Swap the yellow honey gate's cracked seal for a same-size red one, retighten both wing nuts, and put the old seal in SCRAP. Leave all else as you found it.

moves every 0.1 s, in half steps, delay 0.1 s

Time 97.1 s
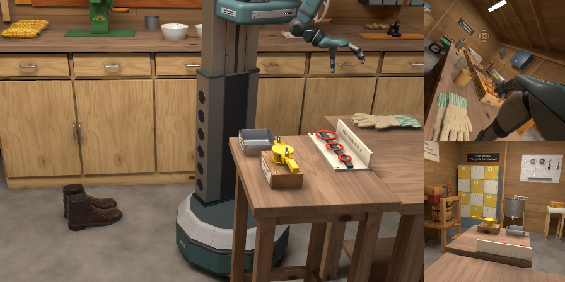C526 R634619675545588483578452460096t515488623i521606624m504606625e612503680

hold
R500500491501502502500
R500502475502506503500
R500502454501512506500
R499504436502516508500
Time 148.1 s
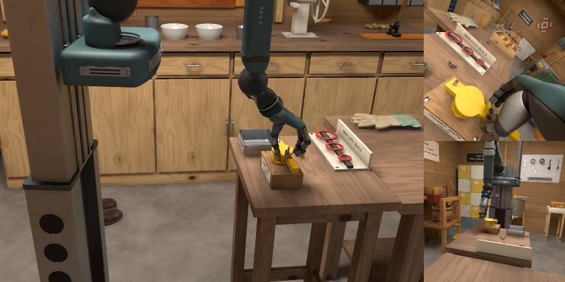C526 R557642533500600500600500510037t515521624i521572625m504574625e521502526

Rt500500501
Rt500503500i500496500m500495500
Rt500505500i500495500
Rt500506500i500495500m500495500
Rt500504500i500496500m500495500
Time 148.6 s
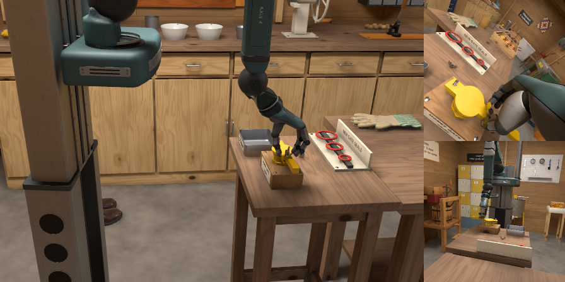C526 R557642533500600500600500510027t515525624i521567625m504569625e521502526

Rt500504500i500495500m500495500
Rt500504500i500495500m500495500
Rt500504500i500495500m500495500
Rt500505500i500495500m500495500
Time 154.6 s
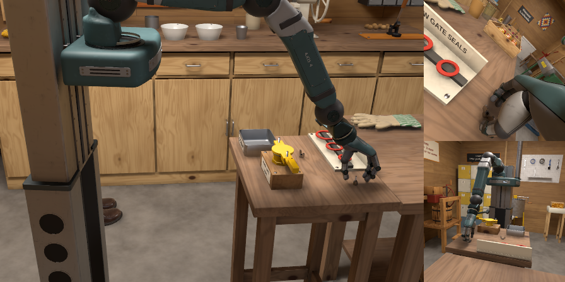C526 R609662536500600500600500508042t515518624i522576625m504575625e530538526

R462458498
R439454497
R426450498498498501500
R416448497
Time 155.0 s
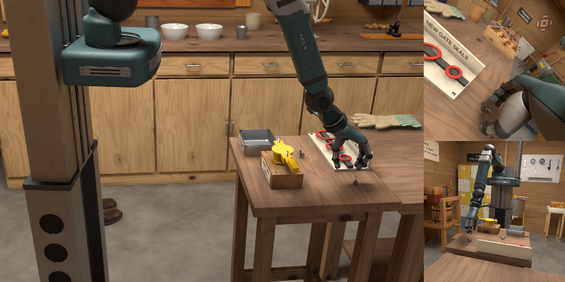C526 R599652535501600500600499508042t515518624i522576625m504575625e528525526

R409448498
R405452498501498502500
R403456499
R402462497499498503500
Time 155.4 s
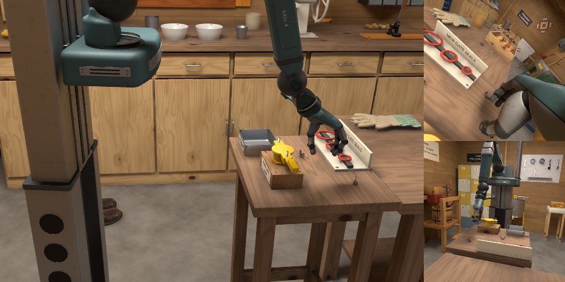C526 R580641535501600500600499510042t515518624i522576625m504575625e523507526

R404472496
R412496499
R427520500500498500500
R457540501
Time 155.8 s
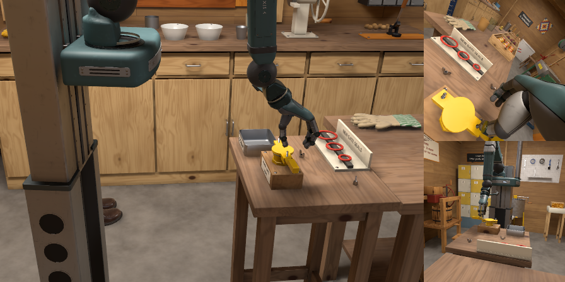C526 R560638534500600500599500511042t515518624i522576625m504575625e518498526

R487546501
R500536500
R502520499
R499508498
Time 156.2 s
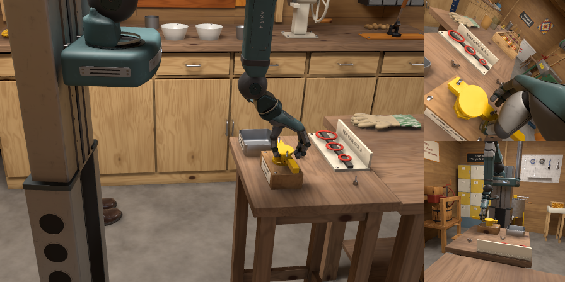C526 R557646534500600500599500511042t515518624i522576625m504575625e522505527

R500502500
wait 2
Rt500506500i500494500m500493500
Rt500511500i500489500m500488500
Ri500489500m500488500
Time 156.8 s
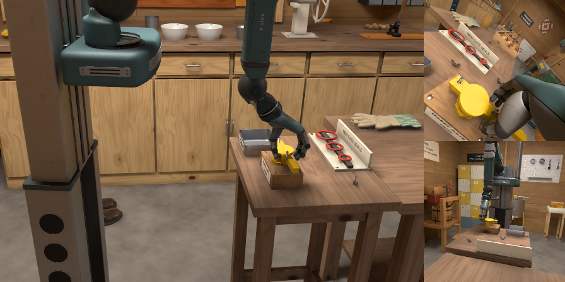C526 R557646534500600500599500511039t515519624i522574625m504574625e522506527

Rt500509500i500491500m500495500
Rt500497500i500496500m501500500
Rt500504499m501497499
Rt502517495i499490497m500493497
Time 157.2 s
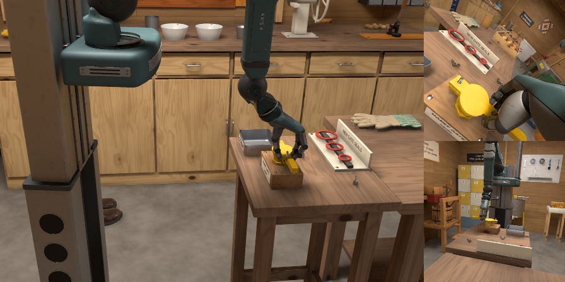C526 R557646534501600500599500511023t515526624i522565626m504565626e522506527

Rt503529490i499483494m500489496
Rt503530489i499482493m500489496
R500494500t503530488i499481492m501487495
R500486500
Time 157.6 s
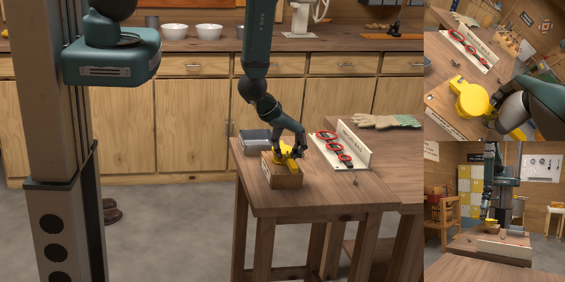C526 R557646534500600500599500511020t515528624i522563625m504564625e522506527

R500480500
R499474498t503530488
R499468498
R503464501
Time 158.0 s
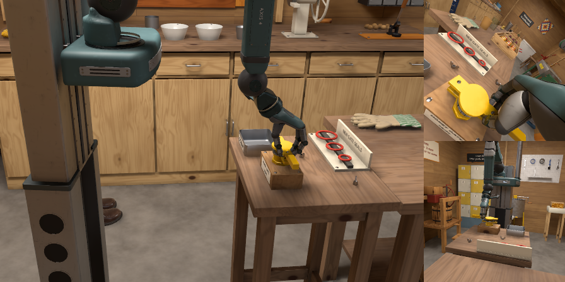C526 R557642534501600499599499511020t515528624i522563625m505563625e521502527

R511466503
R524476505
R544498510
R561520511
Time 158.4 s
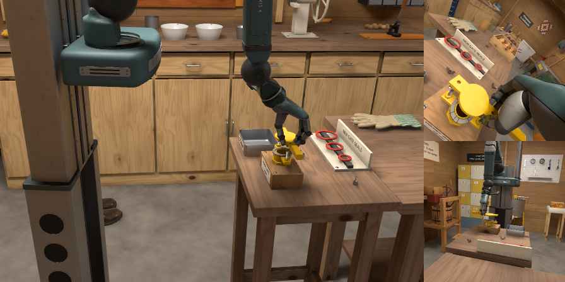C526 R559636535501600500599499511020t515528624i522563625m505563625e517496527

R572542515501498502500
R572554515
R567564513
R561570511
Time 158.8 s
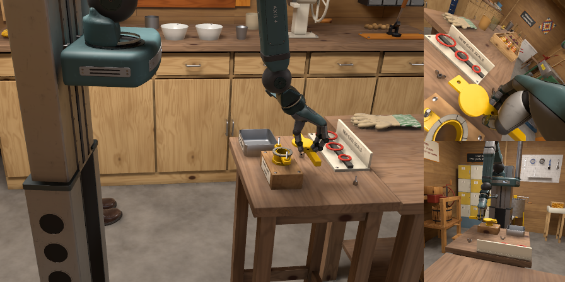C526 R574643538499600500599501512020t515528624i522563625m505563625e522506528

R552574510
R537570509
R521560504
R507548501
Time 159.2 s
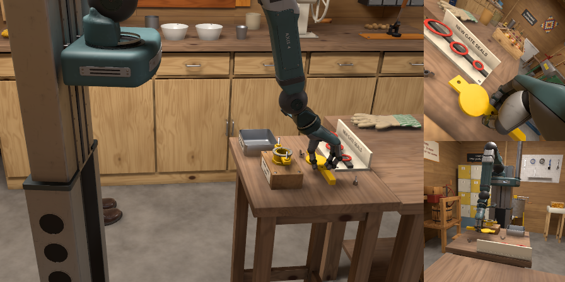C526 R585659540499600500599501512020t515528624i522563625m505563625e528523529

R502532499
R500518500
R500508500
hold
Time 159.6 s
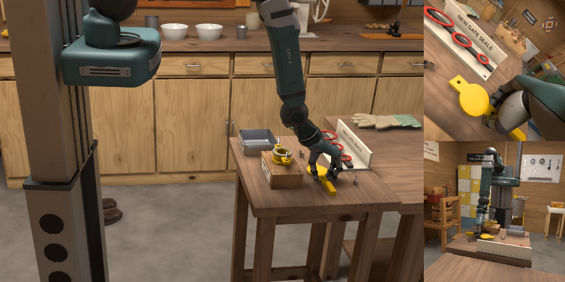C526 R586666540500600500599500512020t515528624i522563625m505563625e529531529

hold
Rt503522493i498487496m500492497
Rt501507498i499496499m500497499
Rt500499500i500501500m500501500
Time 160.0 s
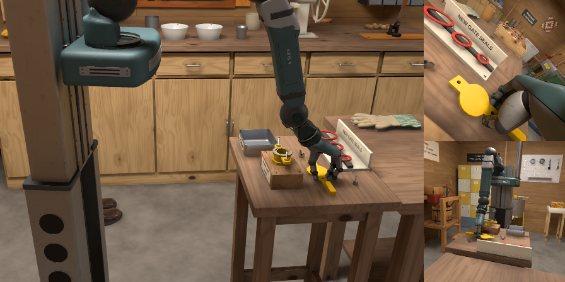C526 R586666540500600500599500512020t516528624i522563625m505563625e529531529

Rt500497500i501503500m500504500
Rt500496500i501505500m500507500
Rt499482500i500519500m500520500
Rt499470499i500532499m500527499
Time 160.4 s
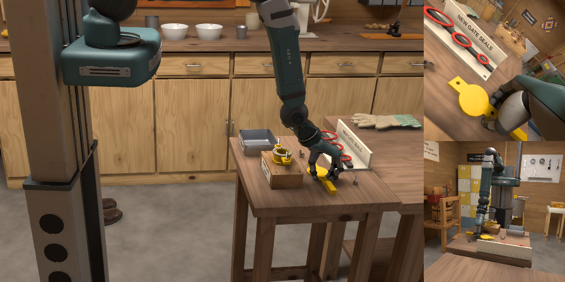C526 R586666540500600500599500512026t516526624i522566625m504567625e529531529

Rt500470498i499532498m500529498
R500502500t500485498i498523496m500522497
R500500500t500501500i499501500
Rt500507502i500491502m500498501
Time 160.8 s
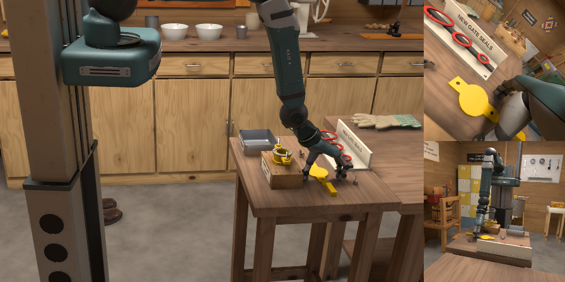C526 R586667540500600500599500512090t515495623i521601623m504599623e529531529

Rt500506501i501489502m500490502
Ri500494501m500489502
Rt500502500
Rt500512501i500492501m500496501
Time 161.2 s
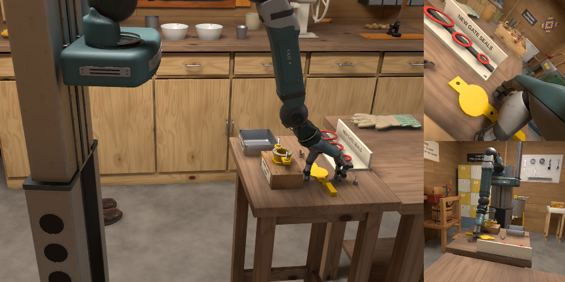C526 R586667540500600500599500512076t515502624i521592625m504594624e529531529

Rt500500501i500499500
Rt500498500
R500500500t500495500i500504500
R500498500t500497499i500502500
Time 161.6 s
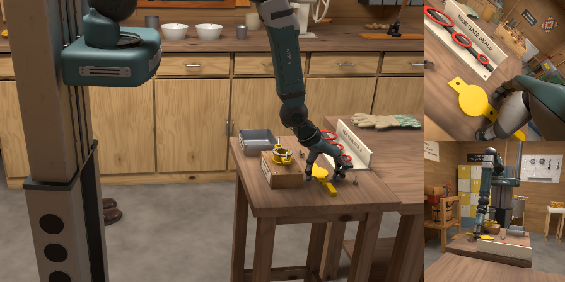C526 R586666540500600500599500512070t515505625i521589625m504591625e529531529

R500492500m499499500
R500484500t500500499
R500474500
R497464499
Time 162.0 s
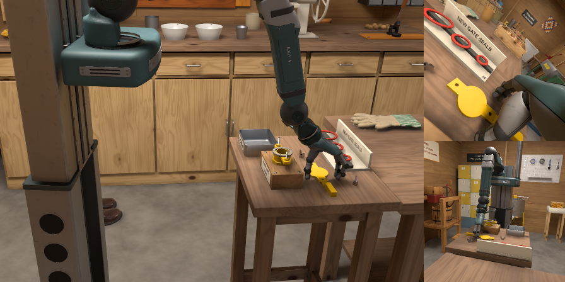C526 R586665540500600500599500512073t515502624i521591625m504590625e529529529

R497452499t500500501m501501500
R491444500
R479434503500498500500
R462428505
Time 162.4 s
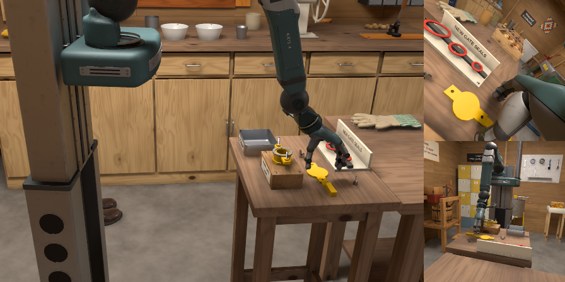C526 R585655540500600500599500512073t515502625i521591625m504591625e527519529

R442430507500496500500
R427440509500496500500
R419456511501494502500
R416470510499494503500
